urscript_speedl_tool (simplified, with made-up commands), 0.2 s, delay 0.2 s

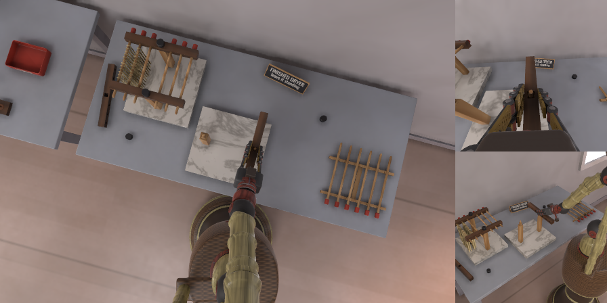R 105 1164 94, 20 61 76, 97 1 -26, 29. Base. Camera 1412, 0 100 7, 100 0 0

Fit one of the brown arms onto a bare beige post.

speedl(in_tool([0.000, 0.000, 0.000, 0.00, 0.00, 0.00]), a=5)
rq_move(173)
set_base([0.000, 0.000, 0.00])
